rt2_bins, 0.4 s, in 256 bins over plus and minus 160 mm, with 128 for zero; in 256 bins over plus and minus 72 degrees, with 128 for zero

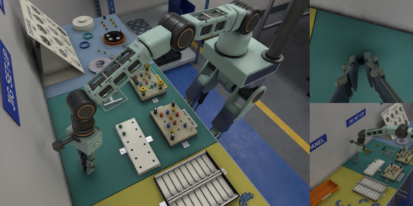R 778 139 31, 22 13 -97, 47 -88 -1, 14. Base. Camera 724 527 756, -32 -56 -77, -87 49 0

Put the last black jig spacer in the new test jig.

0 121 130 169 128 128 130 255 128 128 128
